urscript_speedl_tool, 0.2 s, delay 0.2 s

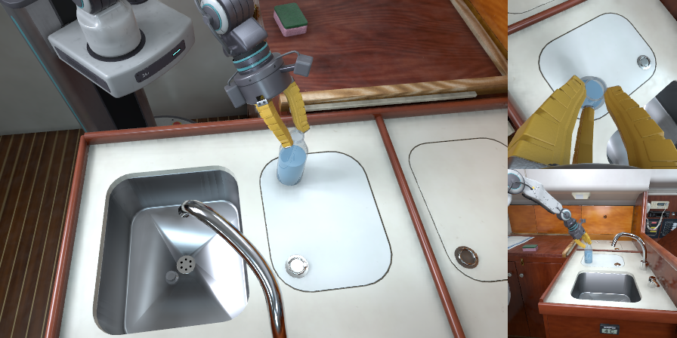R 74 515 392, 46 79 -41, -28 -31 -91, 26. Camera 1526, 1 85 53, 100 -1 0

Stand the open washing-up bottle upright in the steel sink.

speedl(in_tool([0.029, 0.017, -0.049, 0.00, 0.00, 0.00]), a=5)
rq_move(245)
